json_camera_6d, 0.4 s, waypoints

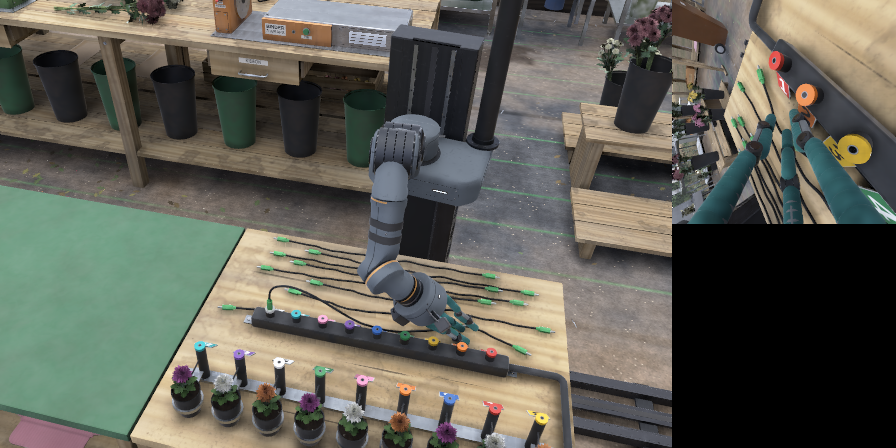R 292 241 1340, 69 50 53, -25 85 -47, 26. Base. Camera 1861, 2 -78 -63
{"arm": {"position": [0.292, 0.241, 1.340], "rotation": [0.685, -0.190, -0.704, -0.247, 0.848, -0.469], "gripper": 0.026}, "base": [0.000, 0.000, 0.000]}

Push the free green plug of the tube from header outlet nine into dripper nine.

{"arm": {"position": [0.286, 0.231, 1.334], "rotation": [0.672, -0.203, -0.712, -0.241, 0.849, -0.470], "gripper": 0.026}, "base": [0.000, 0.000, 0.000]}
